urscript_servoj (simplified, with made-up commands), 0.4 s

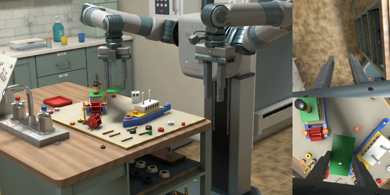R joints 107 19 -97 94 105 -87 36, 602 -35 149, 1 0 -100, -61 79 -1, 57. L joints 128 56 -124 80 -70 92 17, 624 501 210, 0 0 -100, -4 -100 0, 40. Torso joints 627. Base. Camera 1737 1391 611, -65 -71 -27, -73 68 -3
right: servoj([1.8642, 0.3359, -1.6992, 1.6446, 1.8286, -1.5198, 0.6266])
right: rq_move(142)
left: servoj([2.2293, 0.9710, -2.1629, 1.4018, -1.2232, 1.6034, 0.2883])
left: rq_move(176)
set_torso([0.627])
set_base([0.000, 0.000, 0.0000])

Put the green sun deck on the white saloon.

right: servoj([1.9372, 0.1876, -1.7143, 1.7556, 1.9063, -1.4414, 1.2992])
right: rq_move(161)
left: servoj([2.2293, 0.9703, -2.1627, 1.4026, -1.2233, 1.6028, 0.2895])
set_base([0.000, 0.000, 0.0001])
